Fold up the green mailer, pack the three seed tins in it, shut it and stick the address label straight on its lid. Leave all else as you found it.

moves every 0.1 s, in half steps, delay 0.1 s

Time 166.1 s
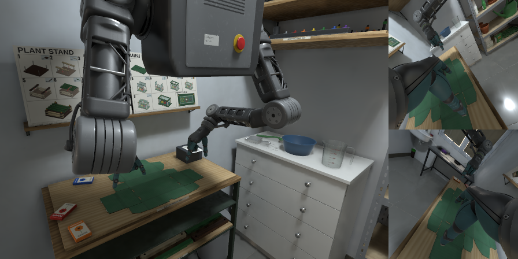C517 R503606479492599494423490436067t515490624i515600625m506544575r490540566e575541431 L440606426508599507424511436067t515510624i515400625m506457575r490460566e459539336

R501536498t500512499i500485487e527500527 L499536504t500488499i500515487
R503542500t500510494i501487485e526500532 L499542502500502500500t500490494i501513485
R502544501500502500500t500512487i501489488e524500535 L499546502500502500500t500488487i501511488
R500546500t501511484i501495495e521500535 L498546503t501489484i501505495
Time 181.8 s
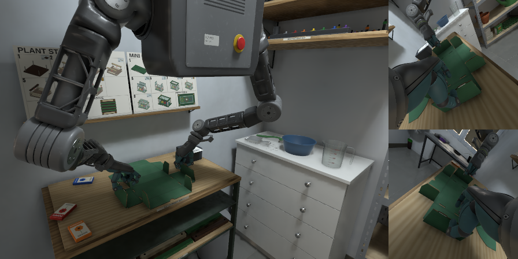C517 R488629492495600496422494438022t515523604i516577607m506544574r490540566e579545475 L430628447505600504422507438022t515477604i516423608m506456574r490460566e426545353

R492506494500500500500t500494501 L508506506t500506502
R508498506501500498500t500493501 L495496494499500502500t500505501
R520490517t501495501 L479490485t501504501
R529488524 L469488477t501503500
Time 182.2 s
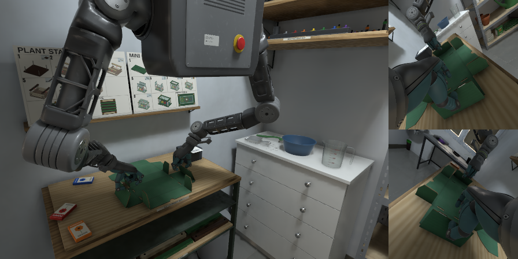C517 R486630490494600496422493438026t515519606i516577607m506544574r490540566e578546474 L432629448506600505422508438027t514482606i516423608m506456574r490460566e427546354

R534488528 L467488473
R532488524 L468486476t501501500i501506500
R508474506502500497500 L481476496500500503500t501498500i500503499
R478460486504500495500t500501500e501502496 L492466521501500506500t501491498i501508497m500500498r500500498
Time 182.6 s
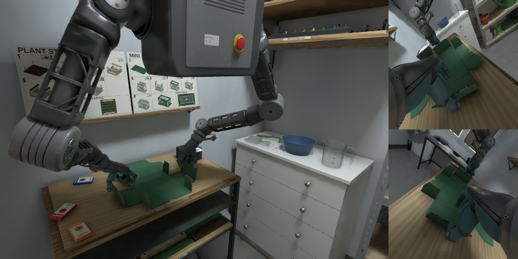C517 R492627496494600496422493438030t516516607i516577607m506544574r490540566e582543476 L426626443506600504422507438029t515484607i516424608m506456574r490460566e423543350

R445466467504500495500e477516488 L496478549501500508500t502482495i502514494m500500497r500500497
R423480453502500497500e454526485 L489496569504500511500t501496500i500504501m499500500r500501500
R413486450502500497500e442528484 L487506578507500510500t501496502i500502503m500500502r500500502
R418488449504500495500 L484506578507500510500t500500501i500504501m500500501r500500501
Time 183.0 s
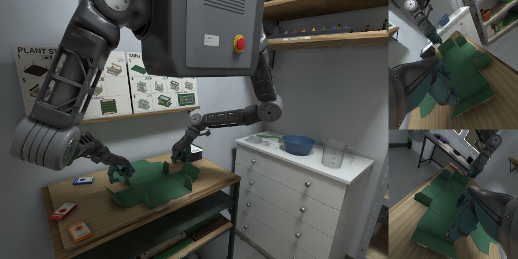C517 R483620490497600498422497438029t516516607i516577607m506544574r490540566e578546474 L424622452500600506421504438010t517471604i518436604m506456572r490460564e422545355

R432490457 L487506578507500510500t500500501i500500501m500500501r500500501
R447492468501500498500 L487506575507498510500t500500499i500502499
R470498483 L490506564507500508500t500500501i499497501
R490500493 L490506550505500506500t500499500
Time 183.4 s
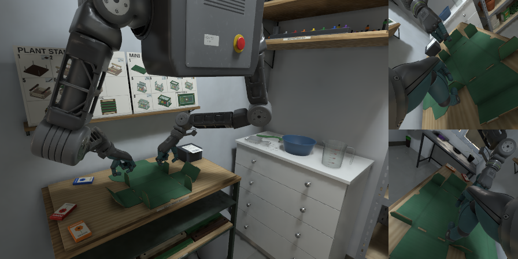C517 R468618481500600500422500438029t516517607i516577607m506544574r490540566e568550472 L420623468493599511422501438011t517473606i518436607m506457574r490460566e422548368

L495504531504500505500
hold
hold
hold
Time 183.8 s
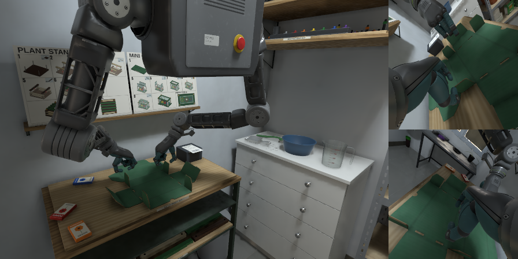C517 R467618480500600500422500438029t516517607i516577607m506544574r490540566e567550472 L419624476489598514421500438011t517471606i517434608m506457574r490460566e422549374

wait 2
Rt501500501i500501502m500500501
Rt502496508i500507510m499501512r500499505
Rt502487515i502518516m498512532r499501524
Rt498477515i502521514m498541547r497527550
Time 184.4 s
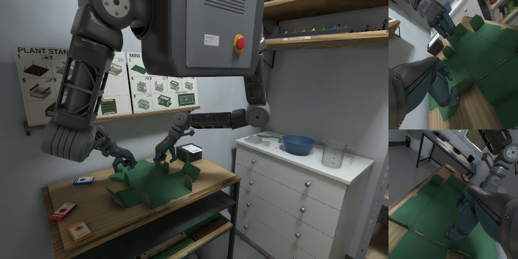C517 R467618480500600500422500438030t516516609i516579611m506543577r490540567e567550472 L419624476489598514421500438011t517471606i517434608m506457574r490460566e422549374

Rt498476508i504517507m499554538r496554550
Rt499485502i504508502m500545518r498564529
Rt500494499i503505499m500527502r500537507
Rt500498499m500513499r501517498
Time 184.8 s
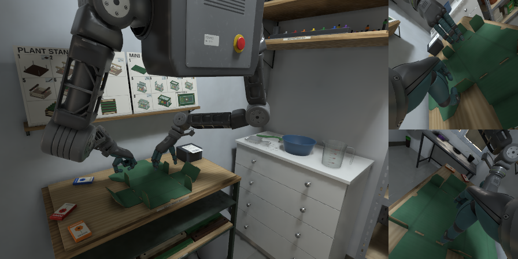C517 R467618480500600500422500438093t515490624i520603625m504593626r487587624e567550472 L419624476489598514421500438011t517471606i517434608m506457574r490460566e422549374

Rr500507499
Rm500503500r500506499
hold
hold
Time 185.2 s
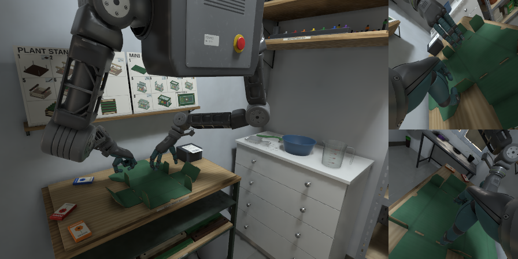C517 R467618480500600500422500438096t516488623i521601626m504606625r487606622e567550472 L419624476489598514421500438011t517471606i517434608m506457574r490460566e422549374

hold
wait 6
R494520495t499516502i500494500m500490500r500491500 L502514501
R487538490t499518502i500491500m500487500r500488500 L502530501
R484548485t500516501m500488500r500489500 L502538501
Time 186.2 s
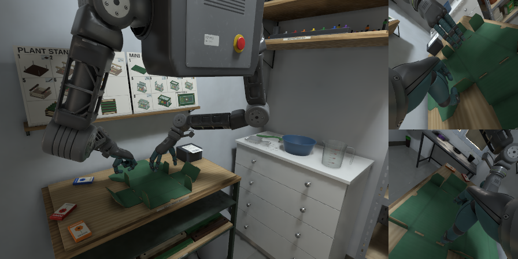C517 R466621479500600500422500438089t515496624i521598626m504601625r487602622e566551471 L419626476489599513421500438011t517471606i517434608m506457574r490460566e422549374

R484548485t500504500i500491499m500488500r500489500 L502534501t501495500i501505500
R484548485t500504500i500497500m500495501r500495500 L502520501
R484544488i500496500m500495500r500495500 Lt500496500
R487536490t500504500i500499500m499500500r500496500 Li501505500
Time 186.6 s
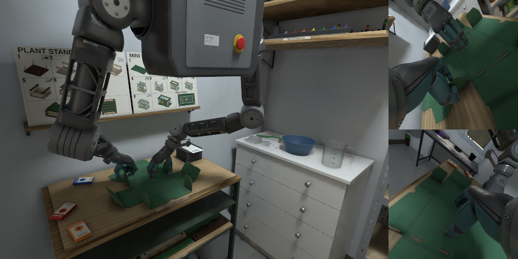C517 R463631476500600500422500438068t515506625i521589626m504589626r487590622e560552470 L420632476489599514421500438005t518468606i518438608m506457574r490460566e424550377

R492530494t501513499i500493500m500497499 L500502500i500505500
R497524498t500503500i500499500m500498500e486502492 Lt500499500i500505500
R500520500t501514499i500492500m500493500 L500500500t500497500i500505500
R500518500t500493500i500501500m500499500 Lt500496500i500505500
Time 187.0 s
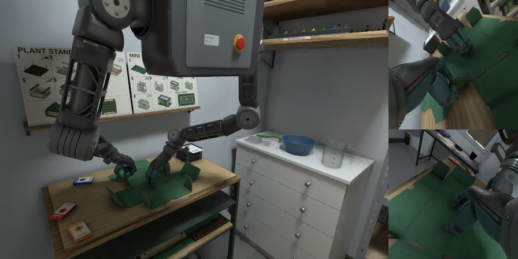C517 R461637475500600500422500438056t515514624i521585626m504586625r488586622e556553469 L420632476489598514421500438001t517466606i519443608m506457574r490460566e424550377

R500518500 Li501505500
R501524498t499491500 Lt500500499i500502499
R506532499t497492500i500505500e492502511 Lt501494495i501506495m500500498r500499498
Rt497492500i500507500e496502512 Lt502487491i503512490m500500497r500500497
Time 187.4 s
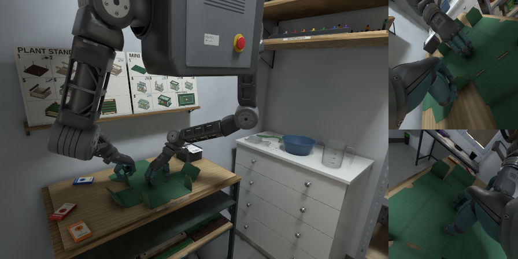C517 R460638475500600500422499438056t518512624i521580625m504585625r488586622e554553469 L420632476489598514421500438000t517464606i519447608m506457574r490460566e424550377

R510532503t496493500i500509500 Lt503482488i504515488m500500497
Rt495493501i499510500m500501501 Lt502483489m500500497r500500497
R512532501t494492501i499511500 Lt502481489i504516489m500500497r500500497
Ri499512500 L502496494m500500497r500500497
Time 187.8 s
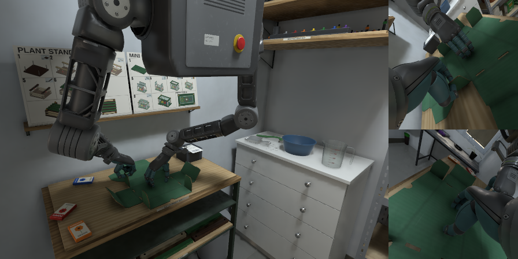C517 R459638475500600500421500438058t518511624i521582625m504585625r488586622e554553471 L420632476489598514421500438000t518463605i519448606m506456571r490460563e424550377

Rt493492500 L504492491i504517488m500500497r500500497
Rt492492500m499503501 L512488484498500499500m500500497
Ri500501500 L517486478497500498500m500500497r500499497
Rt491492499i500499500 L521486471495500496500
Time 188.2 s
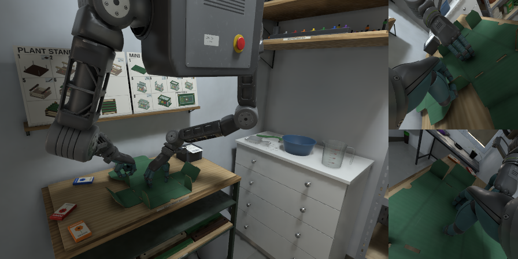C517 R459638475500600501421501438063t518509625i521591625m505583625r488586622e554553470 L421630475490599514421500438000t518462606i519448608m506456567r490460559e424550375

Rt490492499i500498500m499505502 L525488466i504518486m500500497r500499498e514500468
Rt495500500m499502501 L529494461495500496500
Rt497507500i500494501m499500501 L531498461
Rt498508500i500493501 L530504460494500498500m500499498r500499499
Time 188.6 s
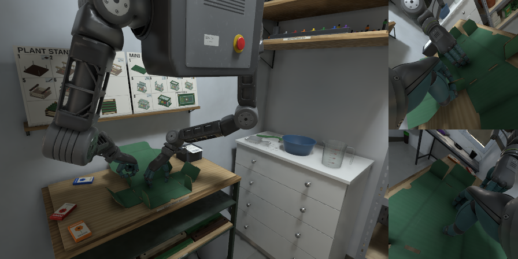C517 R459638475500600500421501438063t518509624i521591625m505583624r488586622e554553470 L425628469492599512421501438000t517461606i519448608m506456564r490459557e426550369

Rt497506500i500494501 L531510461494500498500
Rt497504500i500495500 L527516463495500496500
Rt496503500m500500501 L524518468495500496500t502487491i503515490r500499500
Rt496501500 L514510478t501495497i501505497r499500500
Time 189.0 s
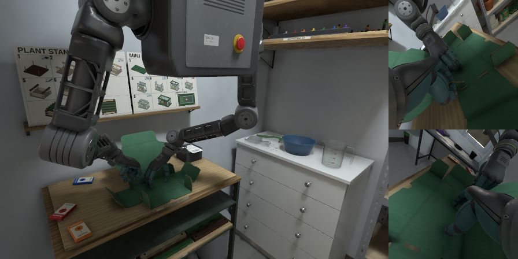C517 R459638475500600500421500438061t519510624i521590625m504584625r488586622e554553470 L430630463493599510421501438000t517461606i519448608m506455562r490458556e428549364

L505500494t500501500i500499500m500500501r500501500
Rt496500501m500501501 L492488507500500500500t500503500i500497500r500501500
Ri500497501 L487478518502500501500t500505500i499495500
L485460516t500513501i498486499m500501505r500501504
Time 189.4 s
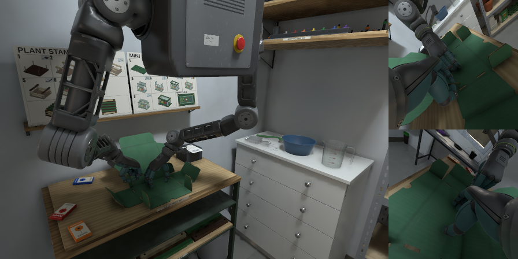C517 R459638475500600500421500438061t519510624i521589625m504583625r488586622e554553470 L430629463493599509421500438000t517463606i519446608m506455563r490458556e427549364

Ri500498500 L495448504502500501500t500508501i498489500m500500506r500501505
Rt496499500 L521464468503500502500t500505500i499493500m500500506r500501505
L548488439m500500506r500501506
L565504419502500501500m500501505e534480421
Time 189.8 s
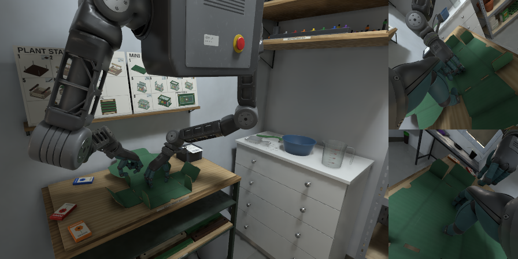C517 R459638475500600500421500438061t519510624i522589625m504583625r488586622e554553470 L431621460492599511421500438012t517472607i517434608m506455569r490459561e426548360

L568508416503500502500t500499500m500501504r500500504e540474420
L570510412503500502500e536468422
L565510419e531464428
L556508432502500501500e524468443
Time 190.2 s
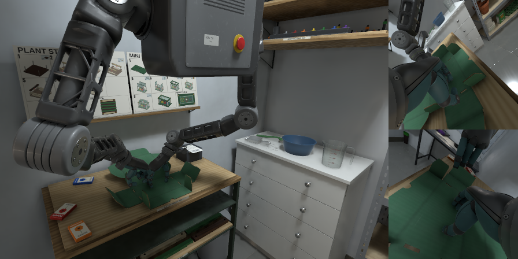C517 R459638475500600500421500438061t519510624i522589625m504583624r488586622e554553470 L445622443490599513422500438011t517472607i517434608m506457574r490460566e433542343

L544506448502500501500e519474457
L524504471e511486476
L508502489
hold
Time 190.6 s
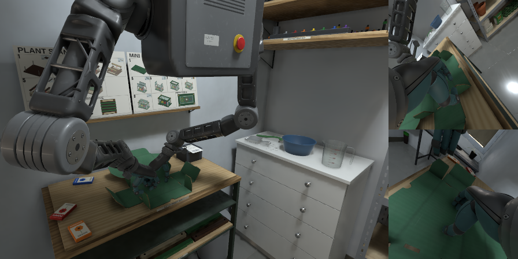C517 R459638475500600500421500438061t519510624i521589625m504583624r488586622e554553470 L452624433489598513422500438011t517472607i517434608m506457574r490460566e437537334

hold
L503516500
L504532501
L504538501
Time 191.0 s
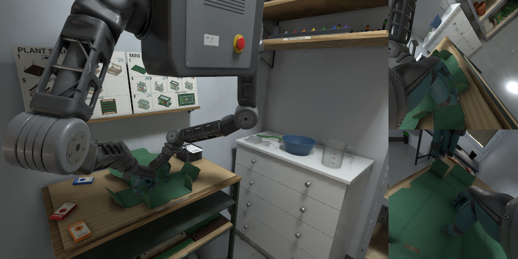C517 R459638475500600500421500438061t519510624i521589625m504583624r488586622e554553470 L452626434489599513422500438011t517472607i517434608m506457574r490460566e437537334

L503536500
L503522500
hold
hold
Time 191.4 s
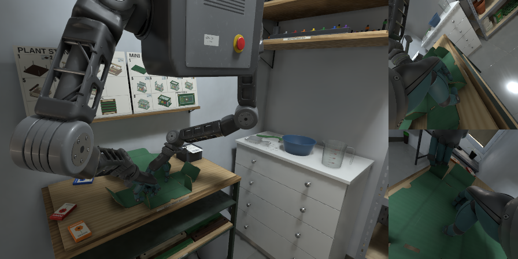C517 R459638475500600500421500438061t519510624i522589625m504583624r488586622e554553470 L453632434489599513422500438011t517472607i517434608m506457574r490460566e437539337

Lt500496500i500505500
hold
Li501505500
Lt501498500i501505500
Lt500498500i500505500
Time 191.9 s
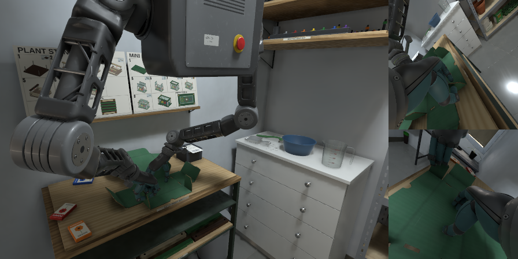C517 R459638475500600500421500438061t519510624i522589625m504583624r488586622e554553470 L453632434489599513422500438005t517468607i518438608m506457574r490460566e438539337

Lt500498500i500505500
Lt500497500i501505500
Lt500497500i501506500
Lt500497499i501505499
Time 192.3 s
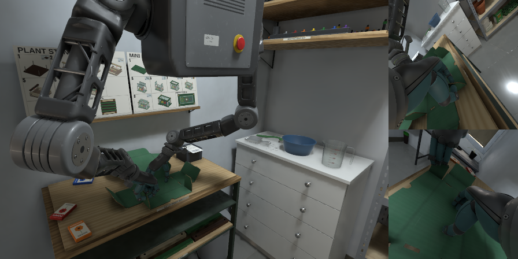C517 R459638475500600500421500438061t519510624i522589625m504583624r488586622e554553470 L453631434489599513422500438000t518465607i519444608m506457574r490460566e438539337

Lt500497499
Lt500498498i500503498
Lt501491494i502510493m500500498r500500498
Lt502484489i503517487m500500497r500500497
Lt503482488i505518486m500500497
Lt503481488i505519485m500500497r500500497
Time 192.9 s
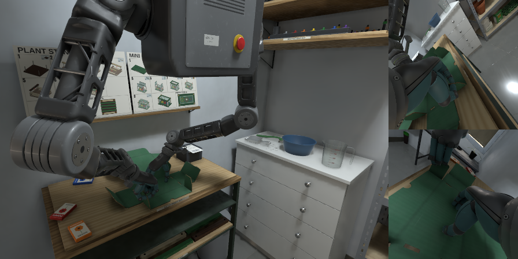C517 R459638475500600500421500438061t519510624i522589625m504583624r488586622e554553470 L453632434489599513422500438000t518463606i519448608m506457572r490460564e438539337

L497498500m500500497r500500497
L494494505m500500497
L486488512498500499500m500500497r500500497
L481486519
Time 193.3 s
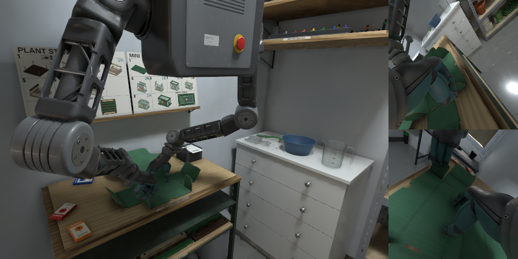C517 R459638475500600500421500438061t519510624i521589625m504583624r488586622e554553470 L453631435490599513421500438000t518462606i519448608m506456569r490460561e437539337

L475486527498500499500m500500497r500499497
L472488531497498500500
L467492538497498500500m500500497r500499498e493516530
L466498539498500499500e492518534
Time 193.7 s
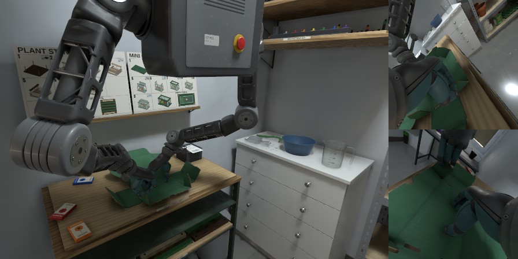C517 R459638475500600500421500439061t519510624i521589625m504583624r488586622e554553470 L449628438492599511421500438000t518462606i519449608m507456565r490459558e435541340

L465508541498500499500
L467516538496498499500m500499499r500499499
L472522531
L477526525498500499500
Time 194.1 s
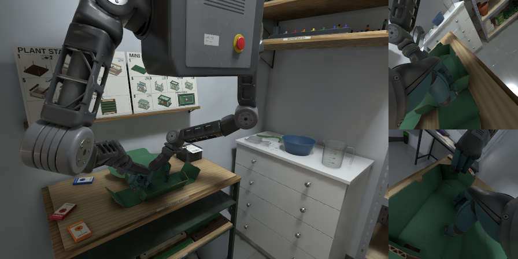C517 R459638475500600500421500439061t519510624i521589625m504583624r488586622e554553470 L444628446493599509422500438000t519463606i519449607m507456563r490458556e433544348

L481530519498500499500
L486530515497500498500
L490528510
L494526505
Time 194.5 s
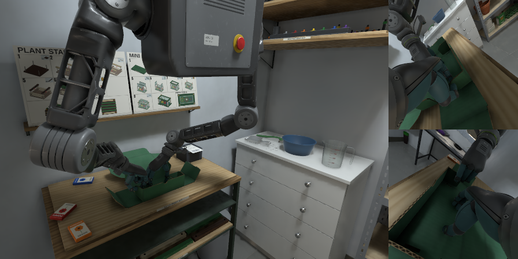C517 R459638475500600500421500438061t519510624i521589625m504583624r488586622e554553470 L439633451495600508422501438000t519463606i519449607m507455563r490457556e431547355

L497520500
hold
L497514498499500502500i504518488r500499500
hold
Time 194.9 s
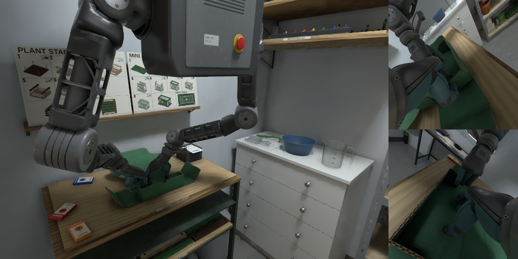C517 R459638475500600500421500438061t519510624i521589625m504583624r488586622e554553470 L439635452495600507422501438000t520463606i519449606m507455563r490457556e431548357

hold
R514516501m500502501 L500512497
R516498502t496499501m500503501
R514470501t497496501i500499501m500503501r500502500
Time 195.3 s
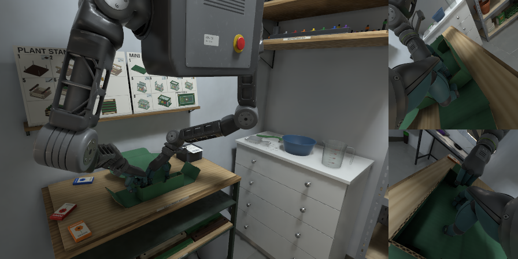C517 R459638475500600500421500438061t518511624i521589625m504584625r488586622e555553471 L439635452495600507422500438000t520463605i519449607m507455563r490457556e431548357

R508440506498500499500t499507500i500493500m500494500r500494500 Li504519486
R510426527495500496500t500512500i500488500m500488500r500488500
R517424550490500493500t500511500m500488500 L500508497
R522432568489500492500t500510500i500488500m500488500r500488500
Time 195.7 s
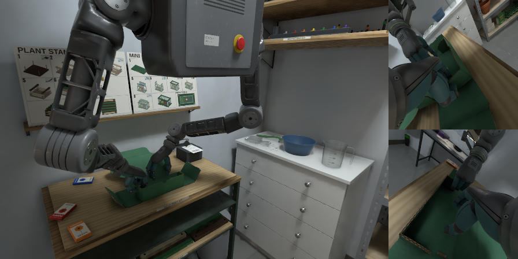C517 R462628478501600499421500438052t515514625i521581625m504581625r488581622e560552473 L439635452495600507422500438000t519463606i519449608m507455563r490457556e431548357

R521446575487500490500t500504499i500497499m500498499r500495500
R512476578487500490500t501519495i499489498m500494498r500495500
R502504578487500490500t500503500i500496500m500496500r500497500e459496542
R496518572489500492500t499501501i500498501m500496501
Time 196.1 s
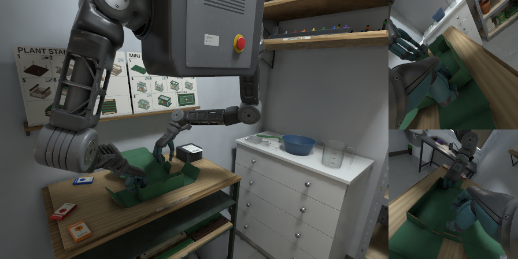C517 R466617493508599490421500438031t516525623i521571624m504571624r488571622e560550483 L439635452495600507422500438000t519463606i519449608m507455563r490457556e431548357

R498518560492500494500t500498502i500501501m500501501
R498510536t501516496i500491498m500496499
R500504510500500497500t500499500i500499500m500499500
hold
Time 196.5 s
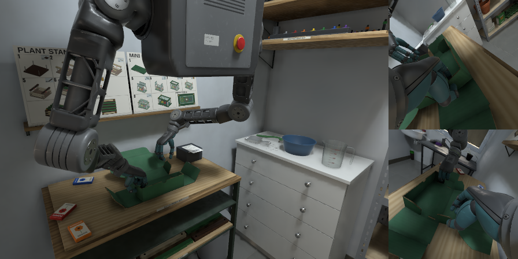C517 R466620505512598484421499438021t516531624i521567625m504568625r488568622e552549490 L439635452495600507422500438000t519463606i519449608m507455563r490457556e431548357

R500502500i500504501
R500502500m500501500
R501504498
R504514495502500501500
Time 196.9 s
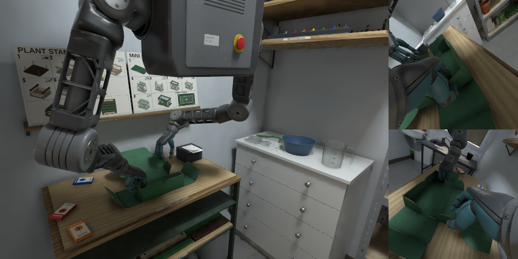C517 R466620505513598484421500438025t515527624i521567625m504567625r488568622e552549490 L439635452495600507422500438000t519463606i519449608m507455563r490457556e431548357

R504524491503500502500
R506532489503500502500
R503534492t500505500i500496500m500495500r500495500
R502534494 Li504519484
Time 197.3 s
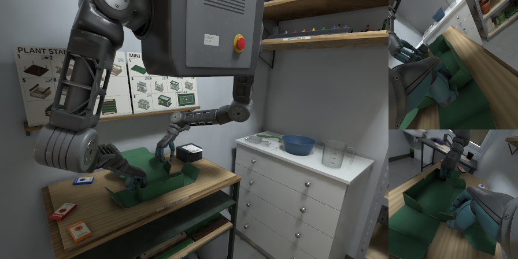C517 R466624504512598486421500438026t515526624i521567625m504567625r488568622e552549488 L439635452495600507422500438000t519463606i519449608m507455563r490457556e431548357

R500530493i500496500
R501520496t501508498i500496499m500498499
Rt500499500i500501500m499500500
Rt501507498i500496499m500498499
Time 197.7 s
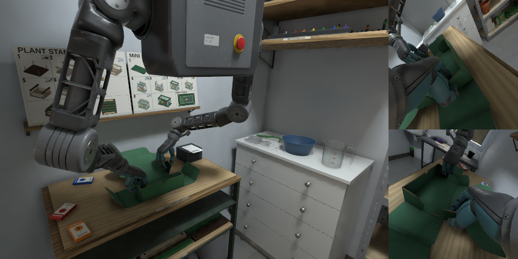C517 R467630503511598486421500438015t515532624i521562625m504562625r488563622e550550487 L439635452495600507422500438000t519463606i519449608m507455563r490457556e431548357

Rt499500501i500498501m500497501r500495500
R501500498m500496501
Rt499500502i500497501m500496501r500494500
Rt500503501i500495500m500495500r500494500
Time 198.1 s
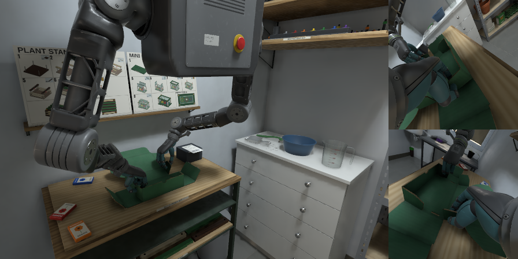C517 R467630503511598486421500438010t515535624i521560625m504560625r488560622e550550487 L439635452495600507422500438000t519463606i519449608m507455563r490457556e431548357

Rt500504500i500494500m500494500r500494500
Rt500506500i500494500m500494500r500494500
R501500498502500501500t500506500i500494500r500499499
R506500492515498506500t501514495i499493497m501497498r500497498
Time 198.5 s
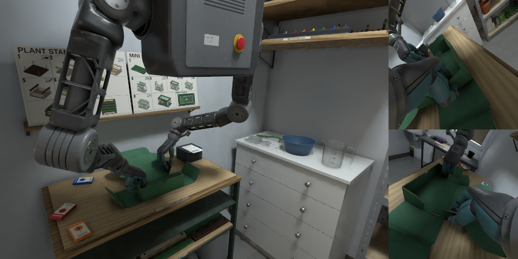C517 R467630503511598486421500438002t515537625i521554626m504554626r487554622e550550487 L439635452495600507422500438000t519463606i519449608m507455563r490457556e431548357

R512500484528498509500t503527487i499486493m501493495r501494497
R513498482528500509500t505537479i498481489m501489493
R510498487522500507500t505535480r501495498
R508500489521500505500t505535481i497479489m501488494r501495498
